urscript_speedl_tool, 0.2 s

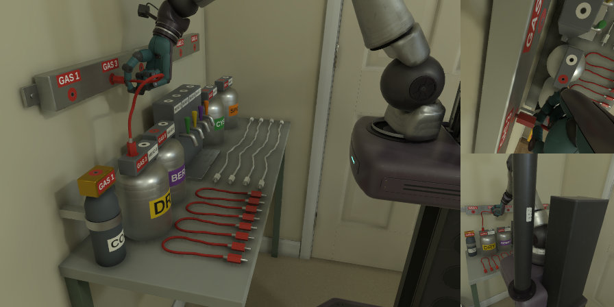R -232 175 751, -59 32 -74, 9 94 33, 0, tips 18 39 104, 19 54 106, 7 44 63, -10 42 57, -22 42 51. Base. Camera 508, 0 41 91, 100 0 0

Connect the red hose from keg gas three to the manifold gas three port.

speedl(in_tool([0.023, -0.009, 0.010, 0.00, 0.00, 0.00]), a=5)
rq_move(255)
set_thumb([0.000, 0.000, 0.000])
set_index([0.000, 0.000, 0.000])
set_middle([0.000, 0.005, -0.004])
set_ring([0.000, 0.000, 0.000])
set_little([0.000, 0.000, 0.000])
set_base([0.000, 0.000, 0.00])
